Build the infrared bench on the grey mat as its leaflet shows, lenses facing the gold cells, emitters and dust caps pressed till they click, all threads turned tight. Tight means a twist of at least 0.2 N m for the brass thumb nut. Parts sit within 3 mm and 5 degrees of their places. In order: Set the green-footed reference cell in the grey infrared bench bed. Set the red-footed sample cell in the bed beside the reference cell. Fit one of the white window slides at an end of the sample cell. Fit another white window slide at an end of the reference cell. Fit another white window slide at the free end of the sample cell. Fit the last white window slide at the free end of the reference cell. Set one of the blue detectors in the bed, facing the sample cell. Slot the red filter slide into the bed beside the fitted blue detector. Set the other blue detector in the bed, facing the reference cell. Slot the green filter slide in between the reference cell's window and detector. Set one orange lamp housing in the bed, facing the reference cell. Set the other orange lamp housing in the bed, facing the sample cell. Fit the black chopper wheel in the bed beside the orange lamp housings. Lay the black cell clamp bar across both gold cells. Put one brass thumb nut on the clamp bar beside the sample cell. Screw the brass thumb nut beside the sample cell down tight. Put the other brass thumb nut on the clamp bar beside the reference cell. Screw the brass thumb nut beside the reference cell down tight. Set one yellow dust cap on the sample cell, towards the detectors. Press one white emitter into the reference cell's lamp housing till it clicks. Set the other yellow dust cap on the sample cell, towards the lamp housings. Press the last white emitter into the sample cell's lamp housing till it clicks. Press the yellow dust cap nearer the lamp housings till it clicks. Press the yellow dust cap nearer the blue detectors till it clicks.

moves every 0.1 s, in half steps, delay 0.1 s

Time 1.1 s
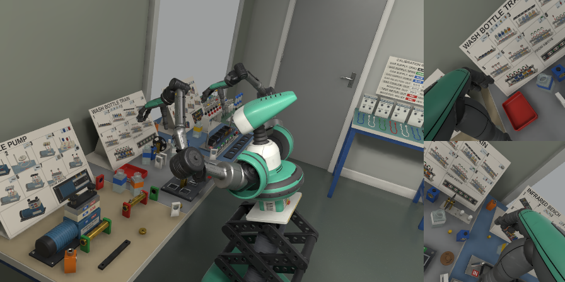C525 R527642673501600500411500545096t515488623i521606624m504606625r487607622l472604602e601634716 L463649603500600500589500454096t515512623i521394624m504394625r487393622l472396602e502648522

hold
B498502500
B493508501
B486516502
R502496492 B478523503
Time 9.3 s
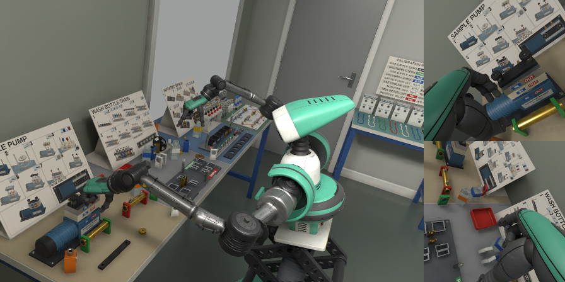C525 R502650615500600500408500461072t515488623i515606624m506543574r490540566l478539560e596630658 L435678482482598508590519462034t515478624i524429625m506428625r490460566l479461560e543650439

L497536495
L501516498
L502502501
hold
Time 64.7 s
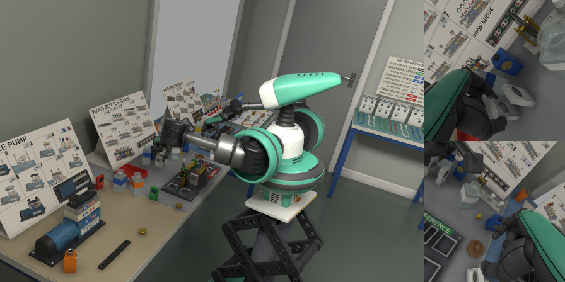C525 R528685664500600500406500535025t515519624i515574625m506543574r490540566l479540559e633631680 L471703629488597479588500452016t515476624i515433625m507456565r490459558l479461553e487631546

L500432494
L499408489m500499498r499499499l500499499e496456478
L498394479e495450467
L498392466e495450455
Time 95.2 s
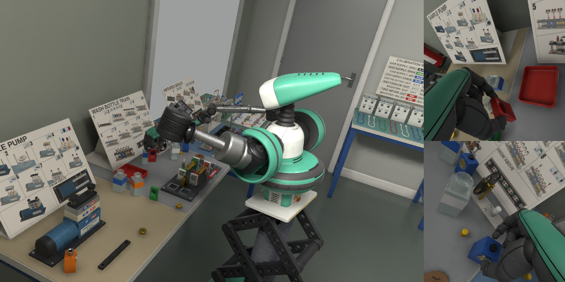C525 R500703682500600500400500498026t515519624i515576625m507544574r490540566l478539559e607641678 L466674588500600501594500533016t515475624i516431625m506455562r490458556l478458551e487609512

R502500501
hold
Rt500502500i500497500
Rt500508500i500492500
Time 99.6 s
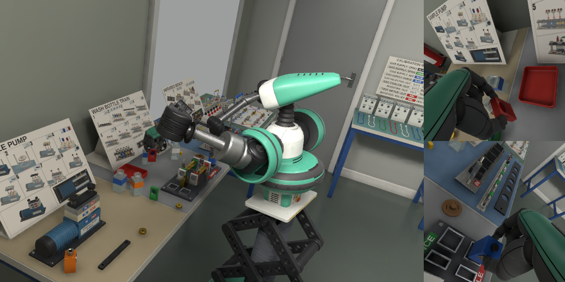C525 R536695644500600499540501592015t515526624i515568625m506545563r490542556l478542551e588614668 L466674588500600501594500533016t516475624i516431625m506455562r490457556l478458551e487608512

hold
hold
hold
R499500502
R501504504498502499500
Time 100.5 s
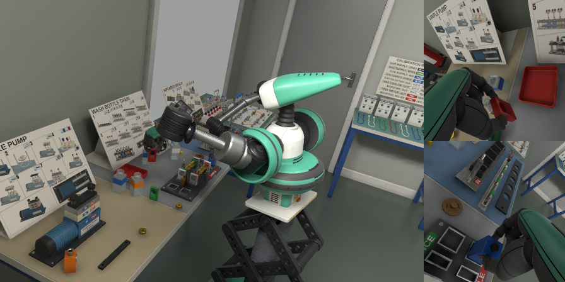C525 R536698644500600498541502591015t515526624i515568625m506545563r490542556l478542551e587616668 L466674588500600501594500533016t516475624i516431625m506455562r490457556l478458551e487608512

R500508500
R501510498
R501510498
R500510500
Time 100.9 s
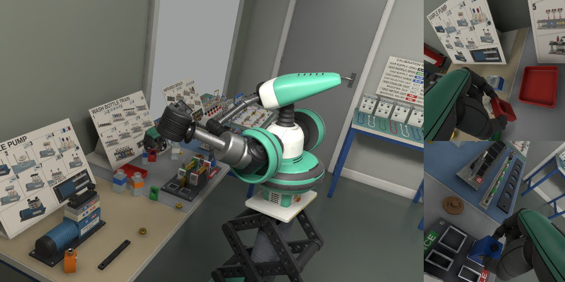C525 R536700644500600498541502591015t515526624i515568625m506545563r490542556l478542551e587617668 L466674588500600501594500533016t516475624i516431625m506455562r490457556l478458551e487608512

R500508500
R502508499
R501506498
R500506500
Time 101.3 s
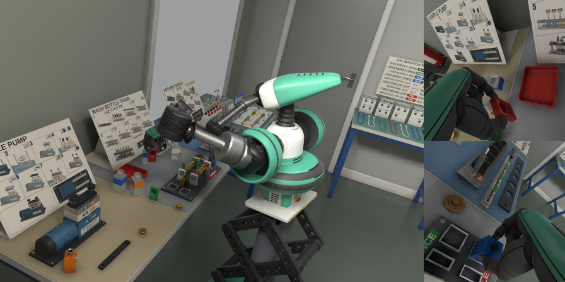C525 R536701644500600498541502591015t515527624i515568625m506545563r490542556l478542551e586618668 L466674588500600501594500533016t516475624i516431625m506455562r490457556l478458551e487608512

R500498500
Lt501482495
hold
hold
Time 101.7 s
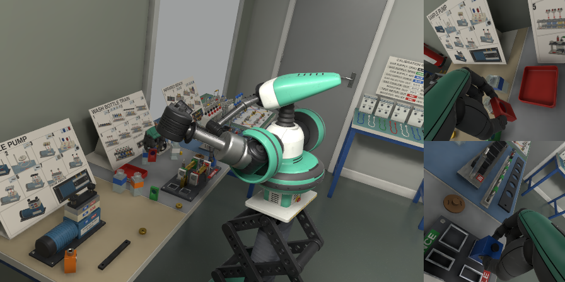C525 R536701644500600498541502591015t515526624i515567625m506545563r490542556l478542551e587618668 L466674588500600501594500533016t516475624i516431625m506455562r490457556l478458551e487608512

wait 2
R500500500t502520494i503482495r500501499
Rt501509498i501492498r500501500
Rt500499500i499500500r500499500
Ri500501500r500499500
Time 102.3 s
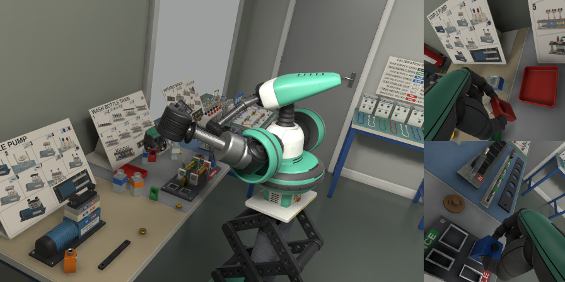C525 R536701644500600498541502591017t515525624i515569625m506545563r490542556l478542551e587618668 L466674588500600501594500533016t516475624i516431625m506455562r490457556l478458551e487608512

Rt500498500i500501500
Rt500498500i500502500
Rt500497500i500503500
hold
Rt500497500m500499505r500499504l500499501
Rm500500506l501497503
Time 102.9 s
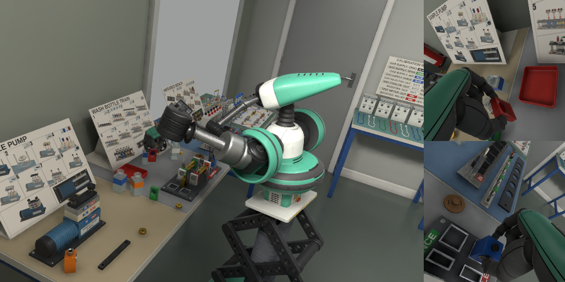C525 R536701644500600498541502591022t515521624i515573625m506544564r490541557l478542551e586618668 L466674588500600501594500533016t516475624i516431625m506455562r490457556l478458551e487608512

Ri500501500m500500506r500499507l501498506
Rm500500506l500499504
Rm500499505r500499503l500500502
R500480500r500500502l500500502
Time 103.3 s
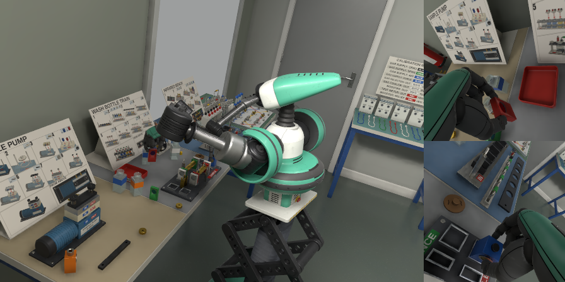C525 R536701644500600498541502591024t515520624i515574625m506544571r490540563l478540556e587618668 L466674588500600501594500533016t516475624i516431625m506455562r490457556l478458551e487608512

R499452502m500500502r500500502
R497428518500492500500
R493416544500480500500r500500501l501500501
R486424573500468500500e563460519 L512490508500504500500
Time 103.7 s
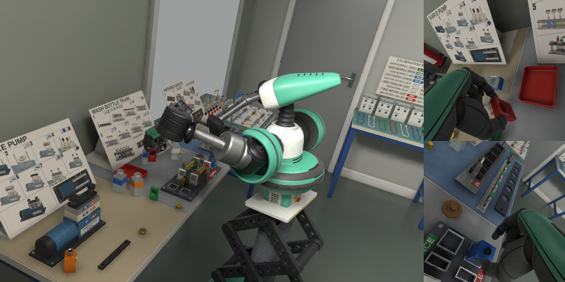C525 R535688648500600498535502594024t515520624i515574625m506543574r490540565l478540558e593612670 L466674588500600501594500533016t516475624i516431625m506455562r490457556l478458551e487608512

R483440597502458501500l500500501e571472521 L529480521500510500500
R480458613502450501500l500499501e579484524 L555476540500516500500
R478472621502448501500 L577482555500524500500
R478482623504446501500 L589488565500528500500
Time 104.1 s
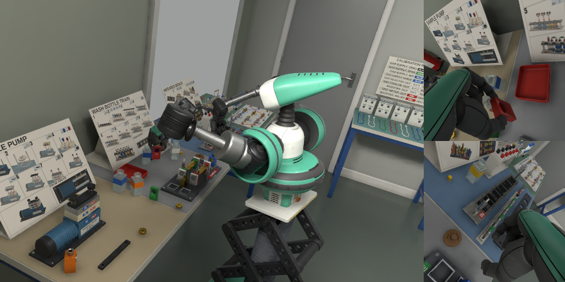C525 R531679667500600498506502600024t515520624i515574625m506543574r490540566l478539559e608608674 L474671594500600501597500525016t516475624i516431625m506455562r490457556l478458551e488605518

R478490621503448503500 L592496568500530500500e508480563
R481500603501456502500 L594500568500530500500e511482568
R487506578502466501500 L595504566501530498500e513490573
R493508544502480501500 L593510566501530498500e515494574
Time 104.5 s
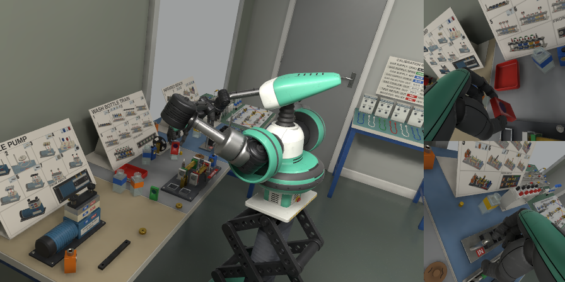C525 R527677690500600499472501596024t515520624i515574625m506543574r490540566l479539559e618612677 L494670608500600500600500503016t516475624i516431625m506455562r490457556l478458551e490602532

R497504518501492502500 L593514566501530498500e519498577
R499502502 L591518565501530498500e523500576
L591524565502530499500e527506577
L589536565502528501500e531510578
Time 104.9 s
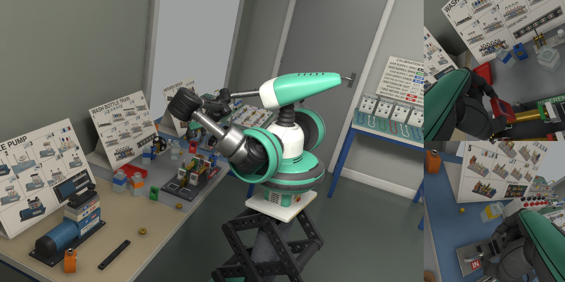C525 R526678694500600499466501594024t515520624i515574625m506543574r490540566l479539559e619612678 L514674622501600500598499481016t516475624i516431625m506455562r490457556l478458551e495602549

L584546561500528500500
L570562550501524498500
L554574537502518499500
L529574521
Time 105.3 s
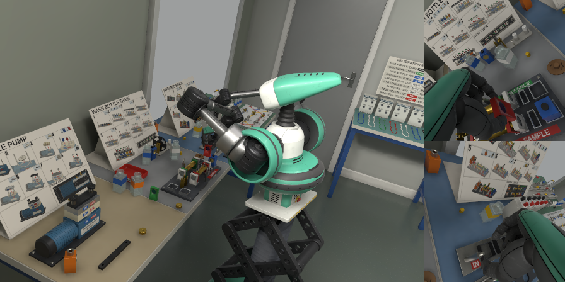C525 R526678694500600499466500594024t515520624i515574625m506543574r490540566l479539559e619613678 L532687634501600500592499462016t516475624i516431625m506455562r490457556l478458551e501609564

L510562507500504500500e508526523
L500538500
hold
hold
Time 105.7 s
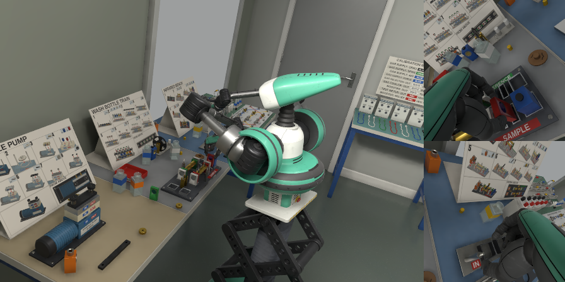C525 R526678694500600499466500594024t515520624i515574625m506543574r490540566l479539559e619613678 L533696635501600500592499460016t516475624i516431625m506455562r490457556l478458551e503613568

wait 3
L500500500
R499500498
hold
hold
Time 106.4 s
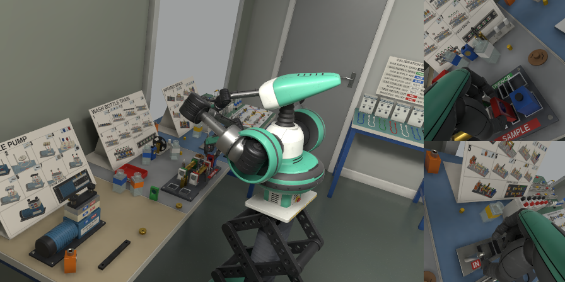C525 R526678694500600499466500594024t515520624i515574625m506543574r490540566l479539559e619613678 L533696635501600500592499460016t516475624i516431625m506455562r490457556l478458551e503613568

hold
L501500498
L499504498
L497508497502500499500
L498510499
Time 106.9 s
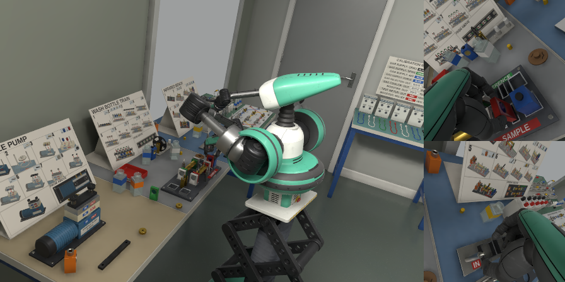C525 R526678694500600499466500594024t515520624i515574625m506543574r490540566l479539559e619613678 L532697635502600501592499460016t516475624i516431625m506455562r490457556l478458551e502613567

L500510500
L500510500
L501510498
L501510498
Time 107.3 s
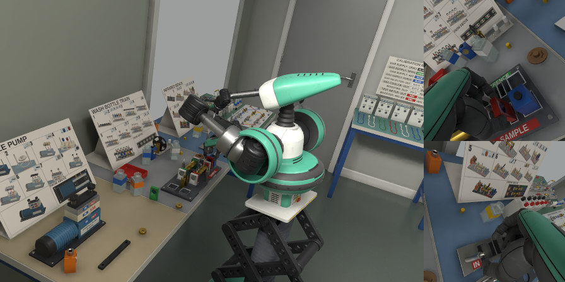C525 R526678694500600499466500594024t515520624i515574625m506543574r490540566l479539559e619613678 L532699635502600501592499460016t516475624i516431625m506455562r490457556l478458551e502614568

L500510500
L500510500
L500510500
L500510500
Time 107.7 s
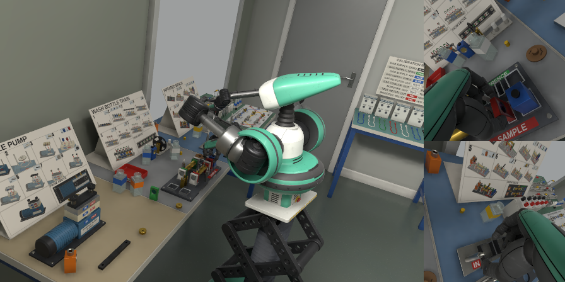C525 R526678694500600499466500594024t515520624i515574625m506543574r490540566l479539559e619613678 L533702635502600501592499460016t516475624i516431625m506455562r490457556l478458551e502616568

L500508500
L499508498
L498498499
hold
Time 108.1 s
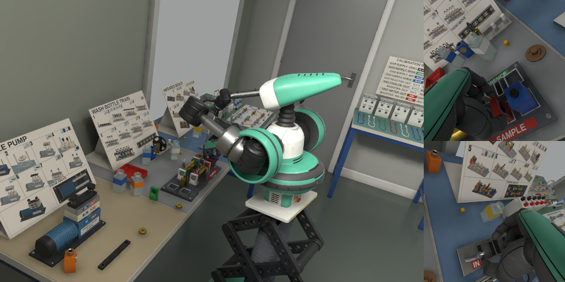C525 R526678694499600499466500594024t515520624i515574625m506543574r490540566l479539559e619613678 L533702635502600501592499460016t516475624i516431625m506455562r490457556l478458551e502616568

L500500500
hold
hold
hold
Lt501490498i501510498
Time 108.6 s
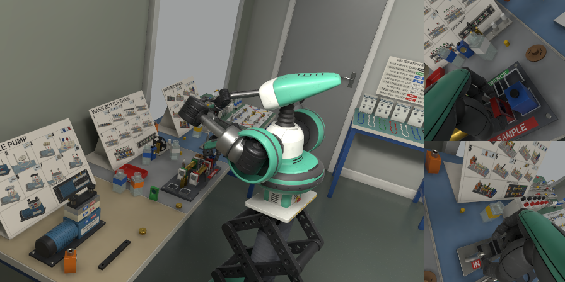C525 R526678694500600499466500594024t515520624i515574625m506543574r490540566l479539559e619613678 L533702635502600501592499460019t516477624i516430625m506455562r490457556l478458551e502616568

Lt500499500i500501500
Lt500501500i500499500
Lt500501500i500499500
Lt500502500i500498500
Lt500502500i500498500
Lt500503500i500498500
Lm500501503r500501502l500501501
Lt500502500i500498500m500501506r501503504l501503503
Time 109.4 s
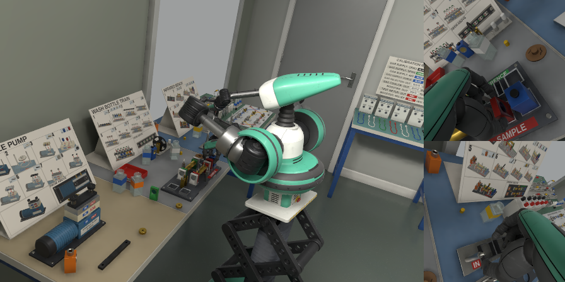C525 R526678694500600499466500594024t515520624i515574625m506543574r490540566l479539559e619613678 L533702635502600501592499460023t516479624i516427625m506456563r490457557l478459552e502616568

Lm500500507r500502506l501502505
R490498493500496500500t500498500i500501500 Li499499500m500500506r500501504l500500504
R471494479500490500500 Lt499501500m500500506l500501503
R445492462500484500500i500501500 L499490498r500500502l500500502
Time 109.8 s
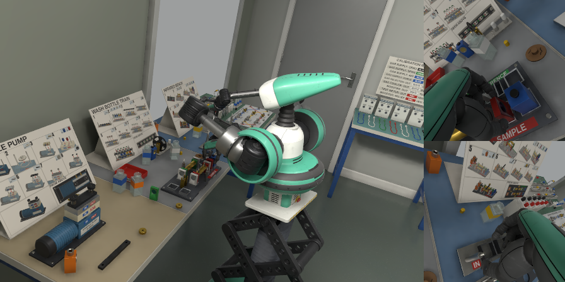C525 R525678693500600499464500593025t515519624i515574625m506543574r490540566l479539559e617613677 L533702635502600501592499460024t516480624i515426625m506456571r490460562l478460556e502616568

R420494447500476500500 L499468498r500500502
R405498436500470500500e425490479 L493450494500504500500r500500502l501500502
R401502433500468500500 L481444486499508502500r500500502
R399502432502468501500 L461448469499514502500r500500502
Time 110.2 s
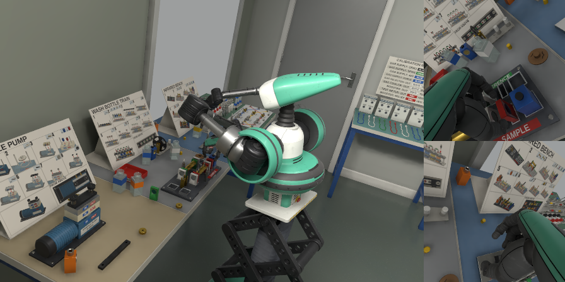C525 R508677682500600499448501585026t515518624i515575625m506543574r490540566l479539559e602611674 L532695634502600501591499459025t515481624i515426625m506456574r490460565l479461559e500612564

R399508432501468502500 L437458452500524500500e456464405
R399512432499468502500 L422468439498530499500
R401514433499468502500e422522460 L414476432498532501500
R401520433500468500500e425526452 L414484432499532502500
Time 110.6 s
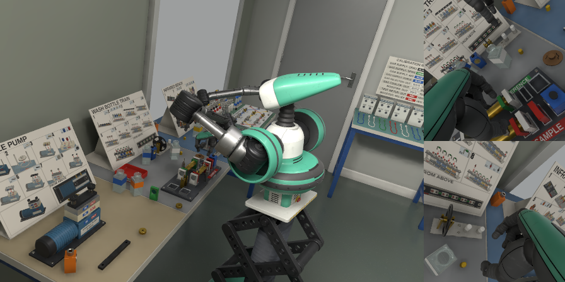C525 R486679668501600499430501571026t515518624i515575625m506543574r490540566l479539559e585615666 L518686624501600500582499443025t515481624i515426625m506456574r490460566l479461559e490606541

R403524433502468501500e423534445 L414490432500532500500
R406532436501470502500e426540440 L413494434500532500500
R414546440501472502500e432550436 L415498435499532502500
R428554453499476502500e443554439 L426502442499528502500
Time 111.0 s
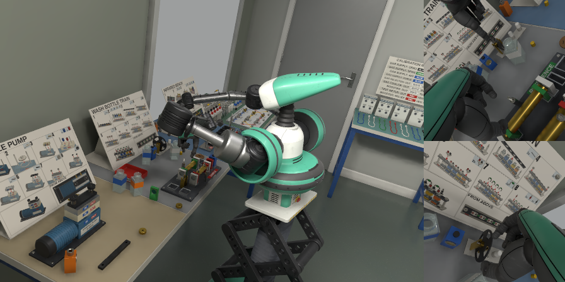C525 R466685654501600499415501553026t515518624i515575625m506543574r490540566l479539559e569624653 L499685610501600500567500425025t515481624i515426625m506456574r490460566l479461559e487610511

R454552472499484502500 L444506456499522502500
R479540487 L464508473499514502500
R494520498501498502500
hold
